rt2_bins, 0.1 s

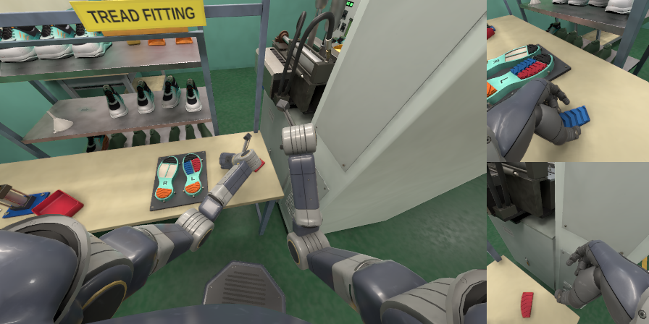R 545 -113 1075, 41 28 -86, 55 -83 -1, 32, tips 15 14 124, 15 80 126, 6 43 74, -10 40 66, -22 39 59. L 618 134 852, 51 -3 -86, -6 -100 0, 29, tips 15 -16 124, 15 -77 125, 6 -43 74, -10 -41 66, -21 -39 59. Base. Camera 109 9 1505, 61 7 -79, 12 -99 0

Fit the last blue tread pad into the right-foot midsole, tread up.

0 128 128 128 128 128 128 168 128 128 128 128 128 128 128 128 128 128 128 128 128 128 128 128 128 124 128 128 127 178 128 128 128 128 128 128 128 128 128 128 128 128 128 128 128 128 128 128
